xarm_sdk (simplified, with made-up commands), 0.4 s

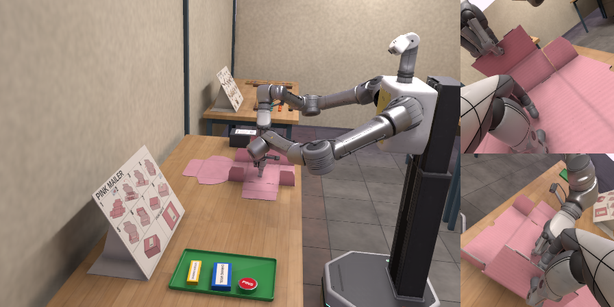R 623 -102 127, 0 -18 -98, 0 98 -18, 0, tips 18 41 122, 20 57 122, 7 48 68, -11 46 60. L 626 26 10, 1 -23 -97, -1 97 -23, 10, tips 17 -32 122, 18 -70 124, 7 -47 80, -11 -43 71. Base. Camera 524 1815 784, 13 -93 -36, -99 -15 3
right.set_servo_cartesian([622.8, -102.1, 126.7, -169.4, 0.2, -179.8])
right.set_gripper_position(0)
right.move_thumb(18.2, 41.4, 121.6)
right.move_index(19.7, 56.5, 122.4)
right.move_middle(6.8, 48.4, 67.6)
right.move_ring(-11.2, 46.4, 60.0)
left.set_servo_cartesian([625.9, 25.5, 9.8, -166.4, 0.3, -179.2])
left.set_gripper_position(83)
left.move_thumb(16.7, -32.3, 121.9)
left.move_index(18.2, -70.1, 123.9)
left.move_middle(6.7, -47.1, 80.0)
left.move_ring(-11.1, -43.3, 71.5)
base.move(0.0, 0.0, 0.0)

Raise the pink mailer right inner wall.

right.set_servo_cartesian([624.2, -72.1, 129.1, -166.7, 0.0, -179.4])
right.move_thumb(18.2, 40.3, 121.6)
right.move_index(19.7, 57.3, 121.8)
right.move_middle(6.8, 48.4, 67.5)
right.move_ring(-11.2, 46.4, 59.9)
left.set_servo_cartesian([624.9, 26.9, -1.3, -165.9, 0.0, -179.2])
left.set_gripper_position(169)
left.move_thumb(14.7, -21.2, 126.0)
left.move_index(18.0, -70.3, 123.5)
left.move_middle(6.7, -47.1, 80.1)
left.move_ring(-11.1, -43.3, 71.6)
